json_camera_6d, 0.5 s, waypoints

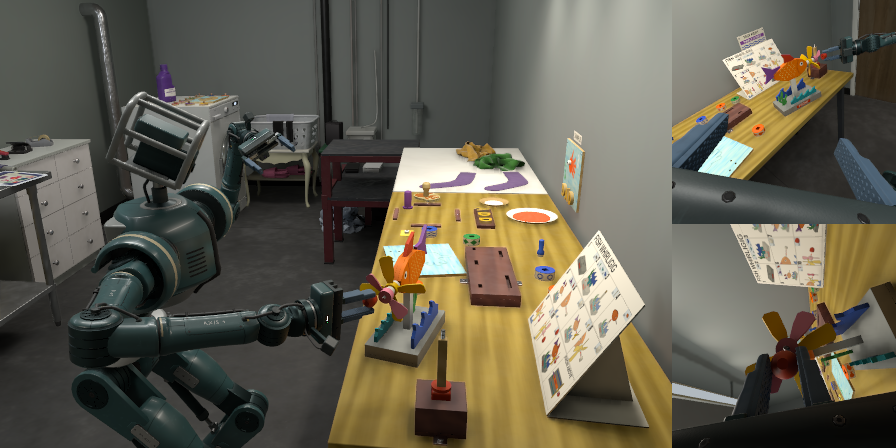R 63 157 1187, 87 -14 48, -5 93 36, 26. L -179 -193 1744, 61 48 -63, -76 58 -29, 110. Base. Camera 709, -3 -95 -32
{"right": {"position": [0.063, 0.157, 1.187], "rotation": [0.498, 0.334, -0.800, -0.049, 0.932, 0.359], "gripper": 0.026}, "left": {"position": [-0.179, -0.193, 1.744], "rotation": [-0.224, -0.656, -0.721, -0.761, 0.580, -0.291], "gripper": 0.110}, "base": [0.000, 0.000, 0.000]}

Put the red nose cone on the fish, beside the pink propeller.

{"right": {"position": [0.072, 0.160, 1.183], "rotation": [0.490, 0.336, -0.804, -0.049, 0.932, 0.360], "gripper": 0.000}, "left": {"position": [-0.179, -0.193, 1.744], "rotation": [-0.224, -0.656, -0.721, -0.761, 0.580, -0.291], "gripper": 0.110}, "base": [0.000, 0.000, 0.000]}
